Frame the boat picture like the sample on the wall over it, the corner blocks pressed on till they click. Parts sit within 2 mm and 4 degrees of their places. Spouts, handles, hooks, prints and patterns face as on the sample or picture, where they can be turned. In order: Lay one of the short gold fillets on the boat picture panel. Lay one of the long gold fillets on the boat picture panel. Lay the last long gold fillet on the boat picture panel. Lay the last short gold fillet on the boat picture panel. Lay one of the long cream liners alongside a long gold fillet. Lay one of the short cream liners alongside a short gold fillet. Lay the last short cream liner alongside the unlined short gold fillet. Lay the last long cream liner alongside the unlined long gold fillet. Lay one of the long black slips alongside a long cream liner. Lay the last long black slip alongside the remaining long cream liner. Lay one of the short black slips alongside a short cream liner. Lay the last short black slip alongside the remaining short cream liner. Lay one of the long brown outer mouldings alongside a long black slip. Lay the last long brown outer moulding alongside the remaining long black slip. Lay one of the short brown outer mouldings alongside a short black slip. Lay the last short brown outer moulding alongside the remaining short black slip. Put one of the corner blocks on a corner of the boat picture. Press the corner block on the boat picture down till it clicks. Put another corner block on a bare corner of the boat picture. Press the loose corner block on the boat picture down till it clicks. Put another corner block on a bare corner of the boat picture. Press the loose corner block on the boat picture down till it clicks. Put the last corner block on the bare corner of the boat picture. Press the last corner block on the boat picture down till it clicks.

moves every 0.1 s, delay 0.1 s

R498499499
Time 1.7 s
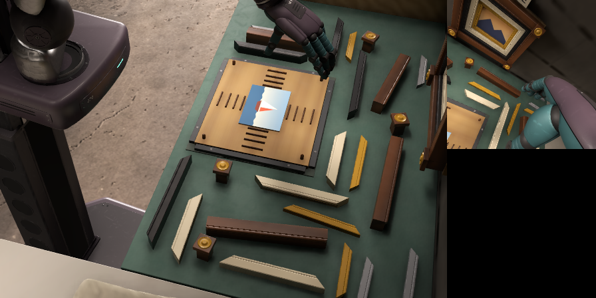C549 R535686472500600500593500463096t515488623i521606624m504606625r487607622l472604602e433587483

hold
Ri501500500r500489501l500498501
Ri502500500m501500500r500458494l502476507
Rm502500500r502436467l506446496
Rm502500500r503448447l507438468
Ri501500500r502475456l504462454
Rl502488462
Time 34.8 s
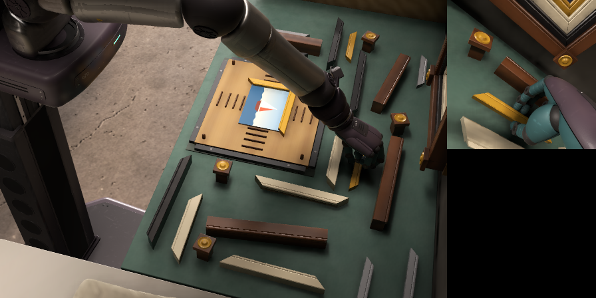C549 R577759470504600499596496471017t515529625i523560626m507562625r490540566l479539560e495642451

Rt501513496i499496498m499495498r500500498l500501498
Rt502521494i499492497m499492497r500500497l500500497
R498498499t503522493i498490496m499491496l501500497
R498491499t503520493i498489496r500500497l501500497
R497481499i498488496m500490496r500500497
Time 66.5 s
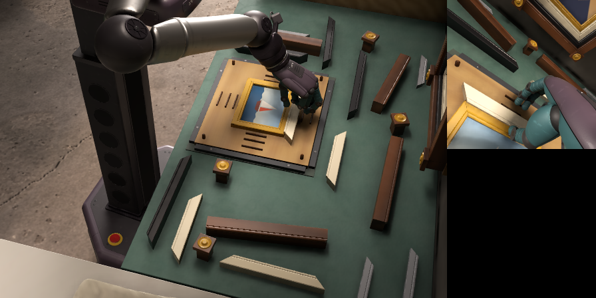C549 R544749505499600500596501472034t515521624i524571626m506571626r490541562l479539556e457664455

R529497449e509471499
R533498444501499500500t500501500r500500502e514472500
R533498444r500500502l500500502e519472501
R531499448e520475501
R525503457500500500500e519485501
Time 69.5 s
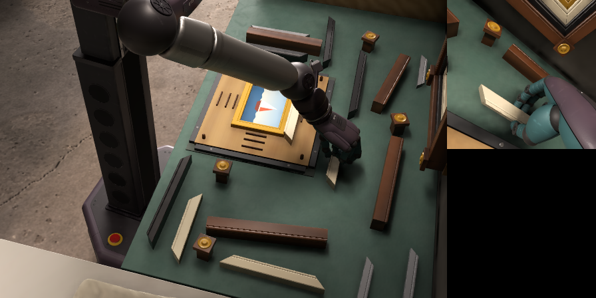C549 R564755473498600501596502473018t515529624i524563625m506563625r490540561l479540555e467653455

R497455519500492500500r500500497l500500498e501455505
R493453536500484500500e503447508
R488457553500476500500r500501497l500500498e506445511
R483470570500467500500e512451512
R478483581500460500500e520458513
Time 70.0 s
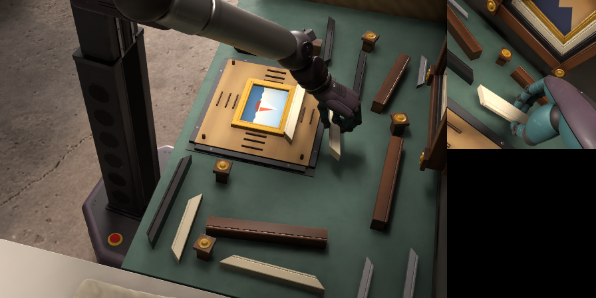C549 R561740484499600500600501491018t515529624i524563625m507563625r491540558l479540553e467638456

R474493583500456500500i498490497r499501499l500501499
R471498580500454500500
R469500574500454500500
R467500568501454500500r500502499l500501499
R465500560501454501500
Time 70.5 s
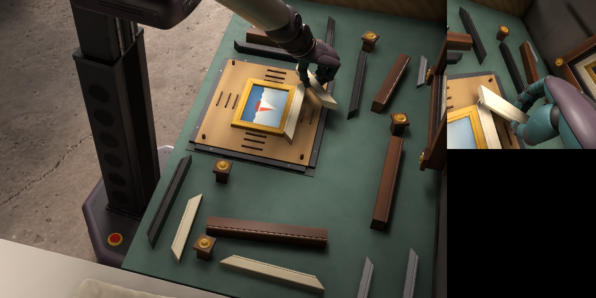C549 R551737515499600498587501549018t515529624i524563625m507563625r490541557l478541552e479622463

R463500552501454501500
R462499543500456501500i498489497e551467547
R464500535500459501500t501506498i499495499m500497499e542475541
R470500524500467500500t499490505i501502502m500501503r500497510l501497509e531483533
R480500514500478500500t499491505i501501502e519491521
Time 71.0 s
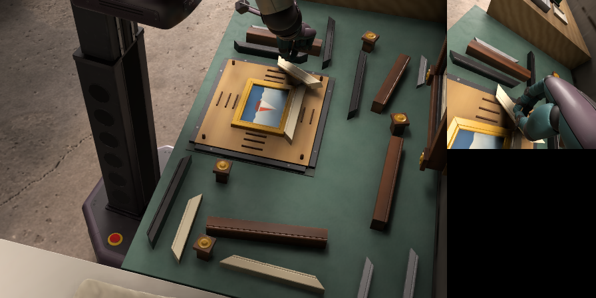C549 R536737535500600498539502592000t516544620i523555624m506554623r490542558l478541552e502606482

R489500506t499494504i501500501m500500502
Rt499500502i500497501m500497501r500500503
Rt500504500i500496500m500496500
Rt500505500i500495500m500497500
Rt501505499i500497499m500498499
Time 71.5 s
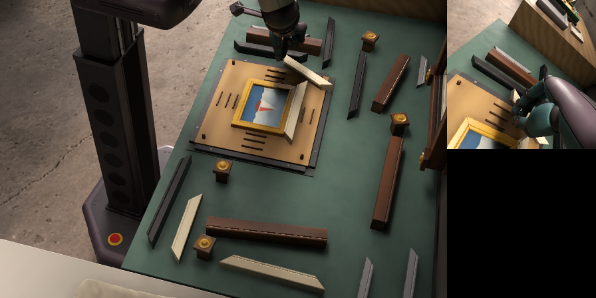C549 R533737537500600498530502595000t515540624i524553626m506552625r490540566l479539560e504605485

R502499501500502500500t501512495i499494497m500495497r500500498l500500498
R506499502500506500500t502519492i498491496m499491495r500500497
R515499504501513500500t501509497i499496499m500495498r500500497l501500497
R525500507501521500500t500502500i499499500m500499500r500500498
R533504509502527499500t500498500i500502500m500502500
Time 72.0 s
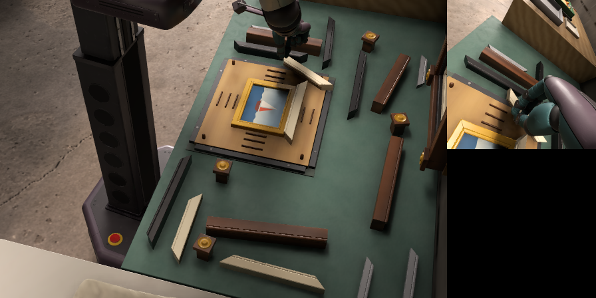C549 R536737537500600499538501592000t515544623i524551625m506550624r490540563l479539557e503605484

R537508510502531499500t500490501i501510501m500511501r500500501l500500501
R534515508502529499500t500482501i500517501m500518501r500500502l500500502
R527522505501523499500t500481501i500518500m500518501
R518525503501516499500r500500502l500500502e483576465
R509524502e488561478
